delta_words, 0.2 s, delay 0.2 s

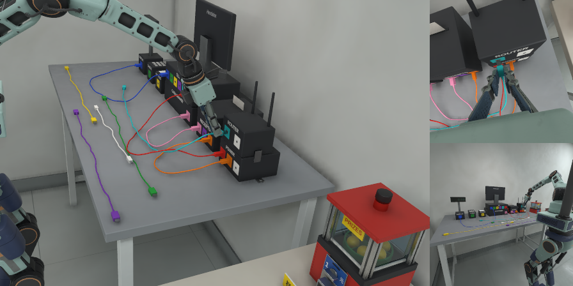R 46 557 1182, 39 90 18, 41 0 -91, 15. Base. Camera 1547, 4 46 89, 100 -8 0

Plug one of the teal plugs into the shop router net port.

R right 12 away 5 tipright 1 close 15 B500500500
